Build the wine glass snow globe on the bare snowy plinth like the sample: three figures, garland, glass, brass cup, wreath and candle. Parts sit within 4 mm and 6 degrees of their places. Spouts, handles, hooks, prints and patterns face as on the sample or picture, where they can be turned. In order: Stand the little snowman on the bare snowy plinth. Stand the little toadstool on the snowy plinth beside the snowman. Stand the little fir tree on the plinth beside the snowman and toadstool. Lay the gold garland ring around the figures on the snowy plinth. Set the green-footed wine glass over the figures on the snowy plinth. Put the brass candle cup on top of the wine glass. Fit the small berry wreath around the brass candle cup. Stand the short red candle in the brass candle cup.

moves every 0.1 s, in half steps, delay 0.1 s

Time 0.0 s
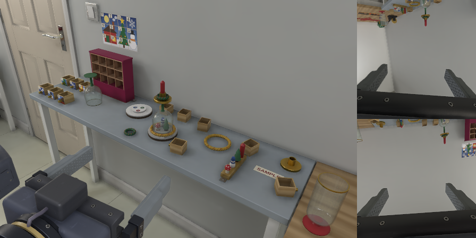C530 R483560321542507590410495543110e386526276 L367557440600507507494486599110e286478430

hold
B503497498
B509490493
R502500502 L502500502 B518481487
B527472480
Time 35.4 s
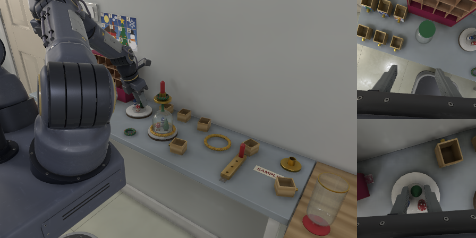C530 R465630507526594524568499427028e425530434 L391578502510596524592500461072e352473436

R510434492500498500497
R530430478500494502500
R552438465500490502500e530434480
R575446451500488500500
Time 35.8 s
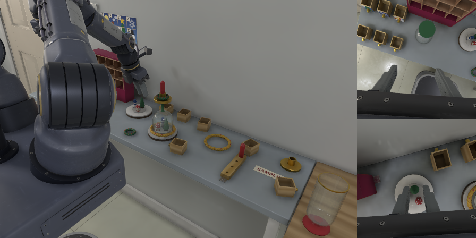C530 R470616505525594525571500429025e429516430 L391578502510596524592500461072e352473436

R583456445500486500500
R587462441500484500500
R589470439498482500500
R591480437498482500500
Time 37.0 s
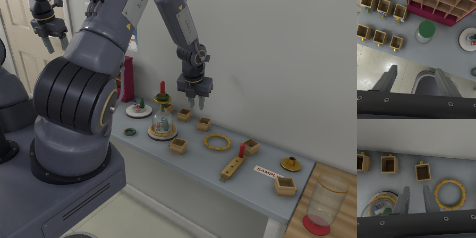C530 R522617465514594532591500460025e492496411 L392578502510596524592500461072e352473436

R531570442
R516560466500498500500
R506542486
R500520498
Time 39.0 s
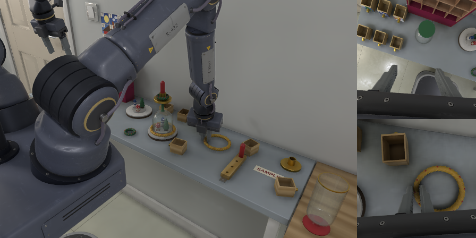C530 R527639456513593533593500463012e509511410 L392578502510596524592500461072e352473436

R500470498 L516498518
R500446498 L530502536
R498424500 L539510554
R490408508500494500500 L547524565
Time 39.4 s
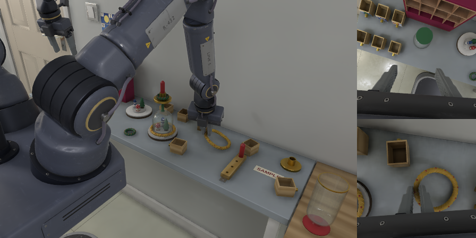C530 R527628456513593533593500463012e504502407 L398579510510596524592500461072e359474444

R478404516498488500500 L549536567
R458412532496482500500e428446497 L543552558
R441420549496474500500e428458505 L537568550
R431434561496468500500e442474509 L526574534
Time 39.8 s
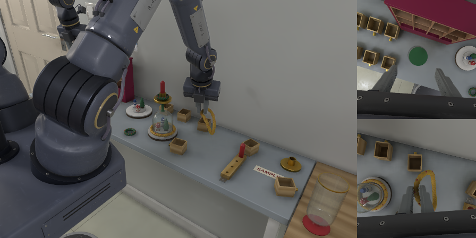C530 R521611461510594533596500473012e494492404 L406588522510597524592500461072e370477456

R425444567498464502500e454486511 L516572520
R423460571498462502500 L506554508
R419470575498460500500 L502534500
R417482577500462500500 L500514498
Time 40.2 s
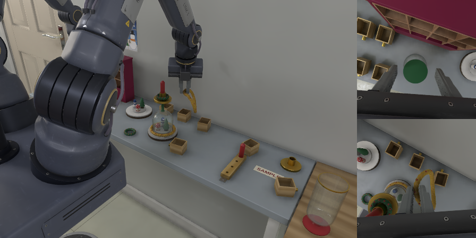C530 R505600476500595532600500500012e483488406 L409602527510597524592500462072e379485468

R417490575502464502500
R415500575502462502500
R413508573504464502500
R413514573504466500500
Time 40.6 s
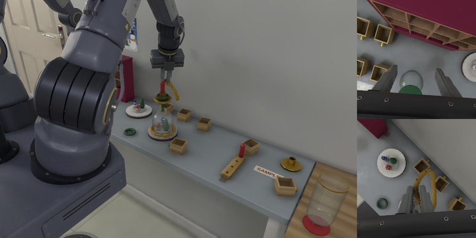C530 R484600494489594531595501531012e477495416 L409603527510596524592500462072e380485469

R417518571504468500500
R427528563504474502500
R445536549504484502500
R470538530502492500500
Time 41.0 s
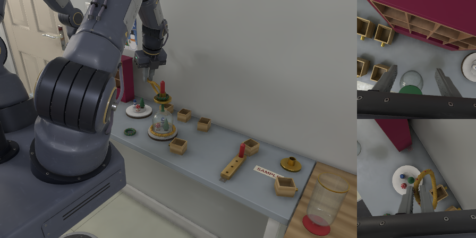C530 R470605507483594531588500547012e474502424 L409603527510596524592500462072e380485469

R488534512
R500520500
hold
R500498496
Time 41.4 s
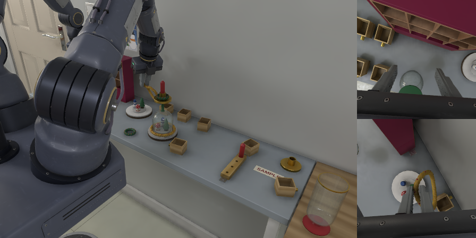C530 R467611510483594531587500549012e473509429 L409603527510596524592500461072e380485469

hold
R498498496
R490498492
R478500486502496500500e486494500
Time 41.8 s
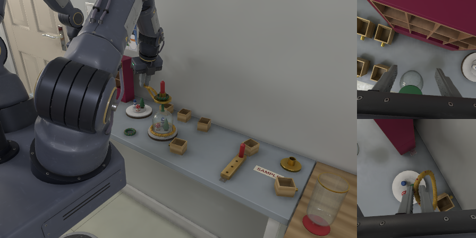C530 R466611509483594531587500549012e473508428 L409603527510596524592500462072e379485469

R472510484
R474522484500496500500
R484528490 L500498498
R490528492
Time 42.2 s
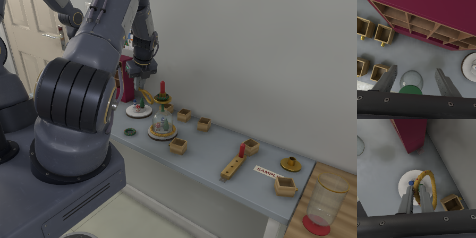C530 R461615506482594530586500552012e470508429 L409603527510596524592500462072e379485469

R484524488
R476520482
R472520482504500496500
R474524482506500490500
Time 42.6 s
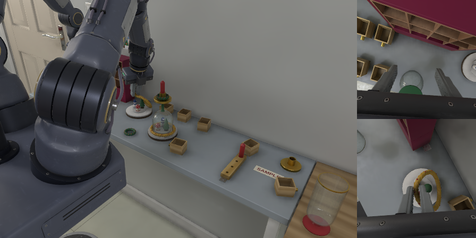C530 R457620504483593531586498552012e468509430 L409603527510596524592500462072e379485469

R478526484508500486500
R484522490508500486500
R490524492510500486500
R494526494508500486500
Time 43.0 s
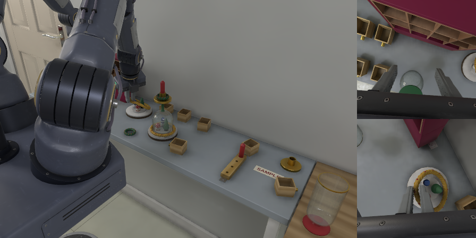C530 R453626501492592537585486551012e459510431 L409603527510596524592500462072e379485469

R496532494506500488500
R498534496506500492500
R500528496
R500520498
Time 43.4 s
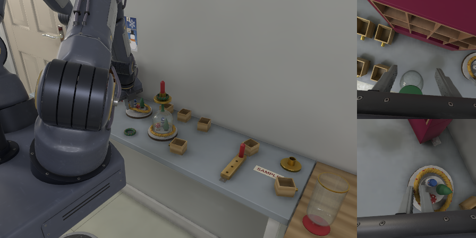C530 R452633501498591541584479551012e453514434 L409603527510596524592500461072e379485469

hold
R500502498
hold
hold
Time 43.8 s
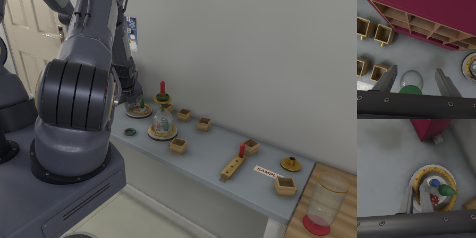C530 R452635501498591541584479551012e453515434 L409603527510596524592500461072e379485469

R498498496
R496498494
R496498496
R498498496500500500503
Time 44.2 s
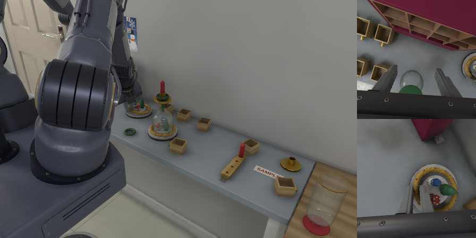C530 R452635501498591541584479551012e453515434 L409603527510596524592500462072e379485469

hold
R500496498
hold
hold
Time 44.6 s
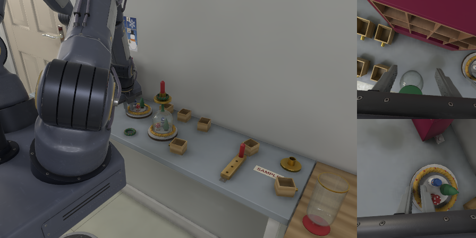C530 R452634501498591541584479551015e453515434 L409603527510596524592500462072e379485469

hold
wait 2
R498486496 L494494488
R496472496 L488488476500498500500
R494450494 L476484458
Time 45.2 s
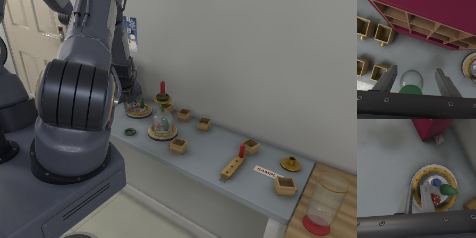C530 R451632500498591541584479551015e452512433 L408603525510596524592500462072e378484467

R494434492 L469486446500496500500
R510430486500508500500 L471496448500496500500
R532436480498516502500 L478512460500496500500
R560442473496524506500 L488530478
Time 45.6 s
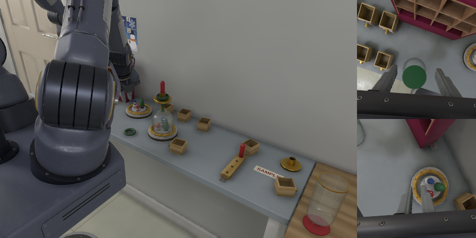C530 R451621499499591541585479549015e451505428 L403601516510596525593500464072e375480462

R582446465496530506525 L496540492
R594450461496532506500 L498536498
R594452461496534506500 L500526498
R594456459496534506500 L500512496
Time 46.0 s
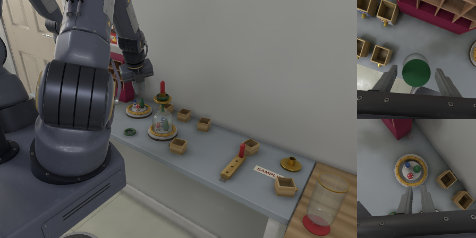C530 R470608492504593538595485528015e459493418 L401609514509596525594500465072e379484467

R598460457498536504500e522474472 L500504496
R599466455498536504500e520480476
R597472455498534504500e526484478
R601478451498534504500e532488480
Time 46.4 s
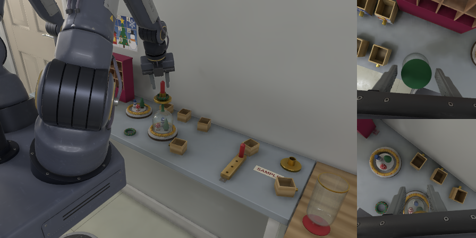C530 R491600483510594534599489502040e465488412 L401611513510596525594500465072e380484467

R599488447500534504500e534494484
R599498445500534504500
R597504443500532502500
R595510443500532502500
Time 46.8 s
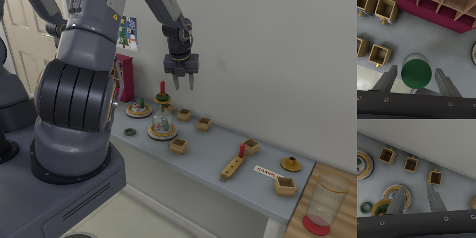C530 R510598474514594531598492480040e471487410 L401611513509596525594500465072e380484467

R593516443502532502500
R593520443502530502500
R593522439502530502500
R591524441502530500500
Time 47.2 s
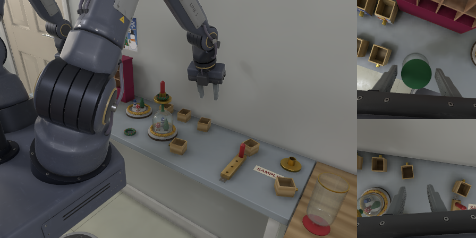C530 R533602460520594527589494455040e484490407 L401611513509596525594500465072e380484467

R591528441502528500500
R591530441502528500500
R591530439502528500500
R589530441504528500500
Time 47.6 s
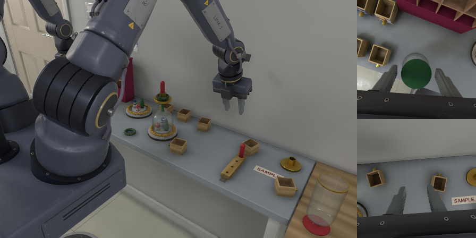C530 R553609448525594524577496437040e496495406 L402611513509596525594500465072e380484467

R589530439504528500500e554538495
R585530441504526500500
R589530439504526500500
R589528439504526500500
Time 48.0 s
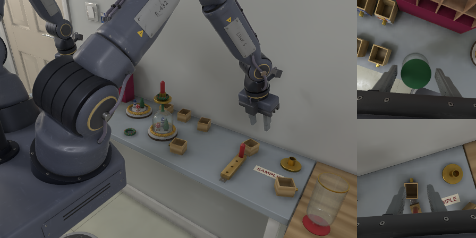C530 R572616435529594521563498422040e508503403 L402611513509596525594500465072e380484467

R587528439504526498500
R573534447504518498500
R558538459502510498500
R532536476
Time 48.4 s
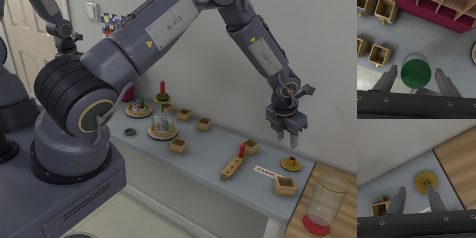C530 R590623424532593518550500413040e519513399 L402611513509596525594500465072e380484467

R512532490
R500518498
hold
hold
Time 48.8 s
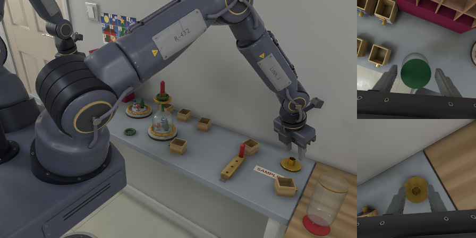C530 R593629422533593518549500413040e522517398 L402611513509596525594500465072e380484467

hold
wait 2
L498500500
R498498500 L496500502
hold
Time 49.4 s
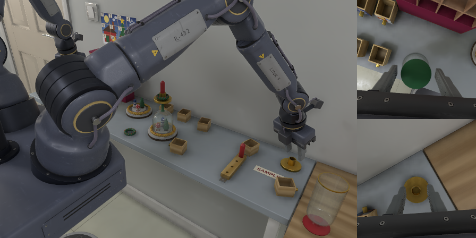C530 R593629422533593518549500413040e522517398 L401611514509596525594500465072e380484467

hold
hold
L500502500
L502504500502500500480
hold
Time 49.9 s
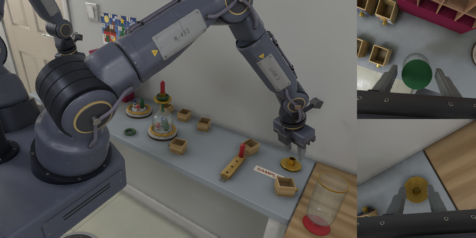C530 R593629422533593518549500413040e521517398 L401611514509596525594500465072e380484468

hold
hold
hold
hold
